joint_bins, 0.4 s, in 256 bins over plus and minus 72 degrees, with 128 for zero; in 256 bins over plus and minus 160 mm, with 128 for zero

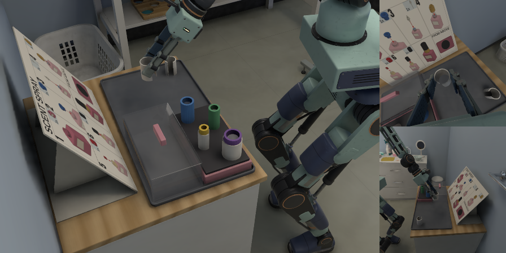R joints -42 21 -38 129 -57 -8 -112, 565 54 155, 63 1 -78, 2 -100 0, 40. Torso joints 332. Camera 560 975 803, -7 -72 -69, -99 13 -3

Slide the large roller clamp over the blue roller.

100 118 114 144 140 121 104 67 128
